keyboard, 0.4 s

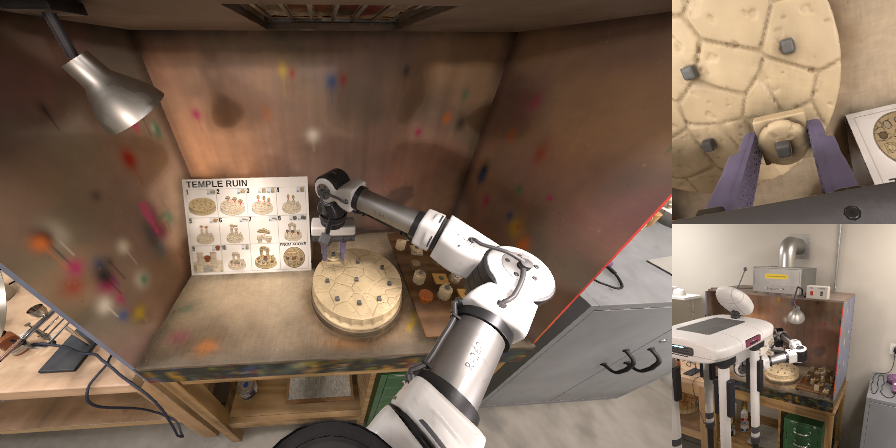R -7 457 464, 0 100 1, -100 0 -3, 39. Base. Head -2 36. Camera 1426, 0 59 80, 100 0 0

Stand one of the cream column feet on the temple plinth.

> a1 f20 x10
